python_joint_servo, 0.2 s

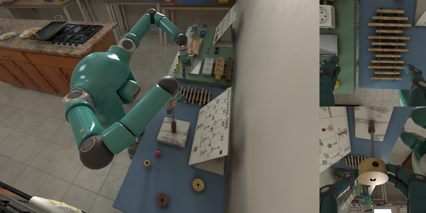R joints 101 62 -69 108 122 -70 -126, 400 -36 341, -10 49 -86, -98 -21 -1, 50, tips 0 -34 145, 12 33 146, -12 34 146. L joints 69 103 -68 122 -89 67 -52, 386 398 192, 17 0 -99, -1 -100 0, 126, tips 0 75 145, 12 -74 147, -12 -74 147. Torso joints 477. Base. Camera 549 -512 902, -27 58 -77, 95 31 -10
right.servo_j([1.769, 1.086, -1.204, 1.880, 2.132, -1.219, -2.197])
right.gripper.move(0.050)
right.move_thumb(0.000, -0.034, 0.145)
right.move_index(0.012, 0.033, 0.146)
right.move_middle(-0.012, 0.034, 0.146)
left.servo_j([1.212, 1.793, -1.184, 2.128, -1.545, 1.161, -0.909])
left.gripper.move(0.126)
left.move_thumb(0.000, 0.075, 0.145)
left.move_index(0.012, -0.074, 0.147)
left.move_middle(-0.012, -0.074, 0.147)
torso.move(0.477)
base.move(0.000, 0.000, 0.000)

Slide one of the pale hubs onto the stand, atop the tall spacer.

right.servo_j([1.720, 1.088, -1.251, 1.914, 2.089, -1.145, -2.218])
right.gripper.move(0.036)
right.move_thumb(0.000, -0.022, 0.143)
right.move_index(0.012, 0.023, 0.145)
right.move_middle(-0.012, 0.025, 0.145)
left.servo_j([1.210, 1.791, -1.186, 2.126, -1.546, 1.161, -0.909])
